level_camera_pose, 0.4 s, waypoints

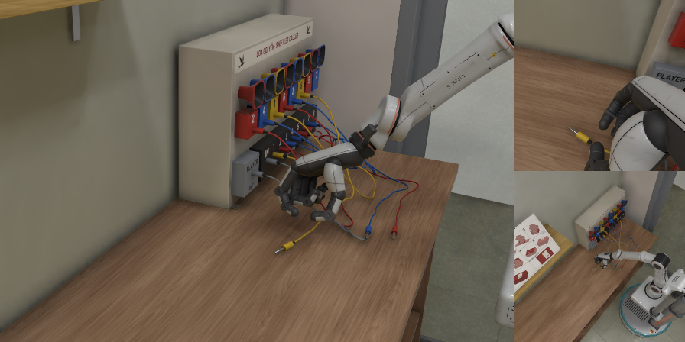R 128 625 1271, -20 89 -41, -90 0 45, 11, tips 24 44 154, 25 90 156, 9 62 105, -14 57 94, -30 55 85. Base. Camera 684, 2 37 93, 100 -4 0
R532656568480589459410500545011t500500500i500500500m500500500r500500500l500500500 B500500500

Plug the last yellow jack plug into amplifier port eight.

R524669563480588458409499541011t500499500i500499500r500501500
